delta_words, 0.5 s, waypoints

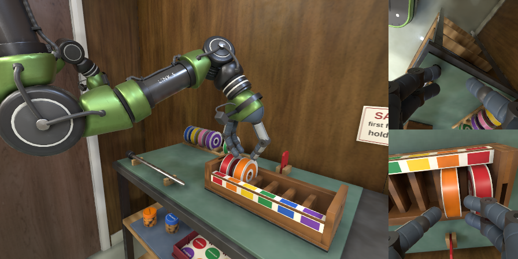R 129 167 455, 14 98 15, -69 -1 72, 27, tips 0 -23 145, 12 21 147, -12 21 147. L -328 112 744, 27 96 1, 27 -9 96, 30, tips 0 24 146, 12 -23 147, -12 -23 147. Base. Camera 1155, 0 24 97, 100 -1 0

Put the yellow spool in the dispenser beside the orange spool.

R left 59 up 21 away 195 tipaway 1 tipright 1 open 3t500499500i500502500m500502500 L right 0 open 1t500500500i500500500m500500500 B500500500
